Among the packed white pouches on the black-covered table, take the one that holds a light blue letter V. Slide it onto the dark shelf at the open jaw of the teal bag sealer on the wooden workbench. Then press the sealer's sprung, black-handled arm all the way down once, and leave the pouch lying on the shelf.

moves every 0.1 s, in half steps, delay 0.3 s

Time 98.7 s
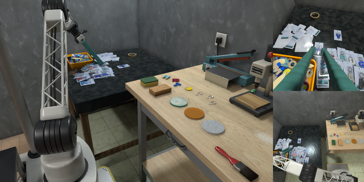C528 R414657698546585525548500412036e391526552

hold
R503490500
R508476500
R534466495
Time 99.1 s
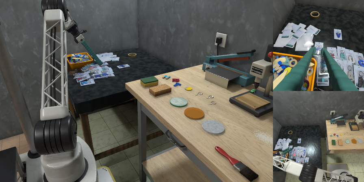C528 R413657697545586524548500412036e391525552

R561468488501498499500
R587478480503500497500
R599490473503500494500
R607498472
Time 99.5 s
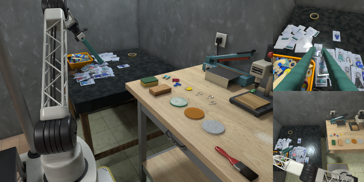C528 R417653696545586524548500412036e393524551

R608498471501500496500
R609498472503500494500
R607498472
R605498474500502494500
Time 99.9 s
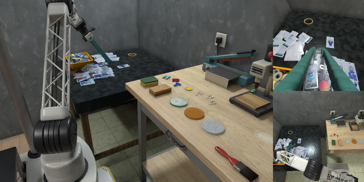C528 R438651691547584526548500412036e402515545

R597500473500502494500
R570516480501500496500
R543526487501500496500
R518528496
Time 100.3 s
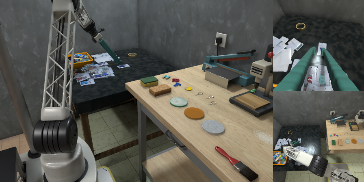C528 R460651686550582528548500412036e413509540

R504522499
R500510500
hold
hold
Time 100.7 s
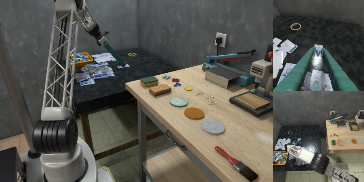C528 R468656683551581528549500413036e417509540

hold
R504502493500504500500
R509502483500508500500
R519502468497516500500
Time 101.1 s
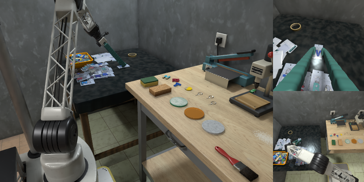C528 R468656683551581529548500412036e417509540

R526504452497522500500
R534504443497530500500
R537504434499534499500
R538504436499536499500
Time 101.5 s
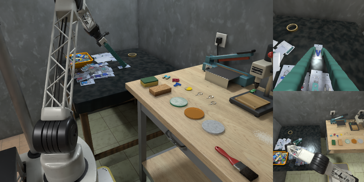C528 R471656679553581524541500409037e417509540

R538504433499536499500
R536506437496536499500
R535506438496536499500
R535506441496536499500
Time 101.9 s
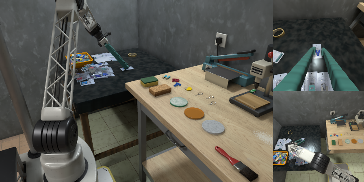C528 R478656666557581513520502402037e419509540

R534506440496536499500
R534506443496536499500
R532506441496536499500
R534506443497536497500
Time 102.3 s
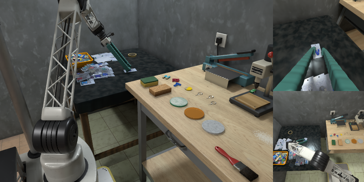C528 R485656654558582498495501400037e421510541

R531506443497536497500
R532506441496536499500
R534506443497536500500
R534506443497536500500
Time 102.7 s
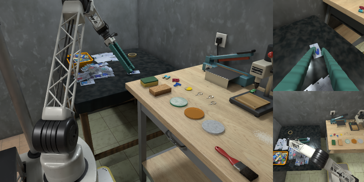C528 R491656643555582484471501404037e426513544

R531506443496536499500
R532508441494536500500
R532508438496536501500
R536508437496536501500
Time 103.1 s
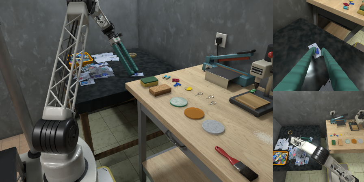C528 R497656631550582471448502415036e432515545

R535508438496536501500
R535508436496536501500
R535508433496536501500
R537508434496534501500
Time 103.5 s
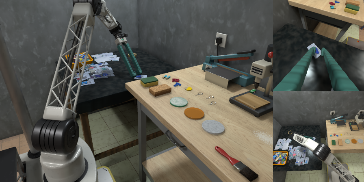C528 R503656619541582460429501430036e440516546

R534510440496530501500
R531508443497522503500
R528508448497514503500
R526508450496508501500
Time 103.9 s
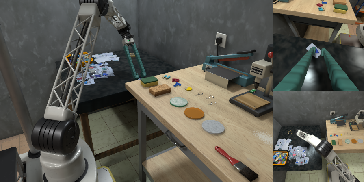C528 R510655607531582451414501449036e449517544

R526508455
R523508461
R516508471
R507508482
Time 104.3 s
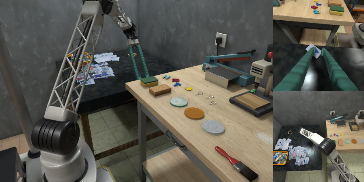C528 R515655597526581448410501456036e455514540

R504508490
hold
hold
R501506499
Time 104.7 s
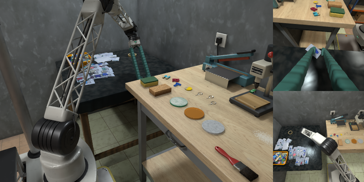C528 R518656592526581448410501456036e457512537

R497504500
R490504504
R479504510
R461504518
R447504523500500503500
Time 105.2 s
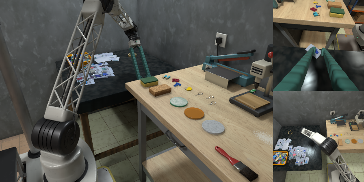C528 R518655592526581447410501457037e457512538

R442502526
R446500525
R447500523
R447498523
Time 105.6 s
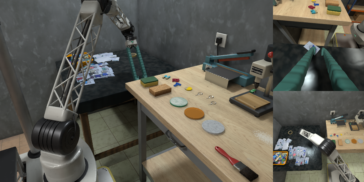C528 R509656596525581447410500457036e454513540

R446498525
R446500525
R447500523
R446498525
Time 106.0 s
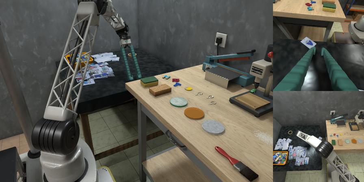C528 R498656601525581447410500457036e448515543

R446500525
R447502523
R456500518
R470498512
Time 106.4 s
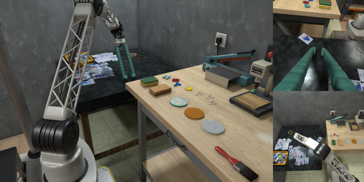C528 R487656606525581447410500457036e442517546

R484488507
R496478501500498500497
R500474500500488500500
R497480500499478501494
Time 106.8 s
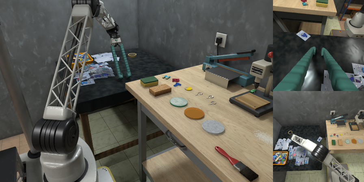C528 R479656610525581447410500457036e437519548

R496490501499470501500
R496498504500464500490
R494500503500462500500
R494502503500462500497
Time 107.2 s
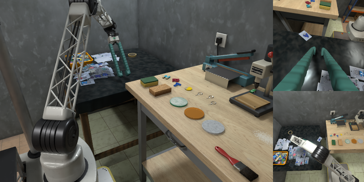C528 R478652610530581450415499447033e434516546

R494500503500462500500
R494500503501460501496
R496500504501460501500
R494500503501462501496
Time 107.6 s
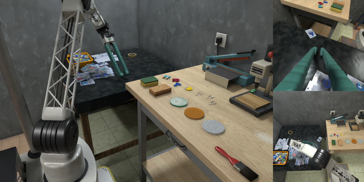C528 R477652611543580459432499427023e427510540

R494502503500462500500
R494500503501462501497
R493500504501466501500
R497500503501470501500
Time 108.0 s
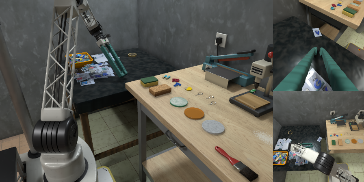C528 R476652612553580472455498411015e421501532

R497500503501478501500
R497498500501486501500
hold
R500500500
